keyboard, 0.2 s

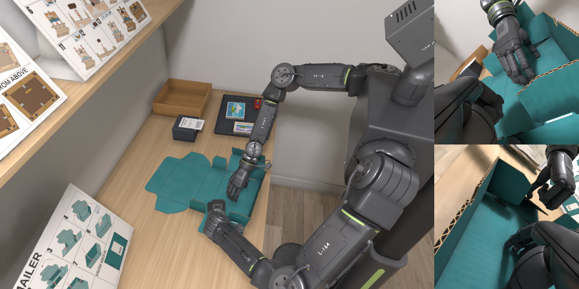R 105 950 715, -1 100 -1, -59 -1 -81, 74, tips 13 -5 105, 18 81 105, 4 82 104, -11 83 102, -23 82 89. L 21 923 596, 1 97 24, -1 24 -97, 11, tips 13 -12 90, 17 -35 53, 5 -36 63, -8 -34 56, -18 -33 50. Base. Camera 1763, 1 69 73, 100 -1 0

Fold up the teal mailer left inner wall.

R> x2 L> r2 s2 x1
